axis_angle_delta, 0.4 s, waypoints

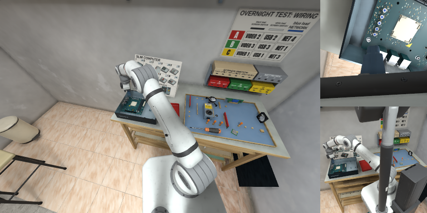R 682 316 922, 0 -1 -100, -99 -13 0, 0. Base. Camera 0 141 1536, 64 -8 -76, -12 -99 0

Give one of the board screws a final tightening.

position: -2.0 0.7 0.2; rotation: 0.00 0.01 1.00 43.3; gripper: 0.0
base: 0.0 0.0 0.0
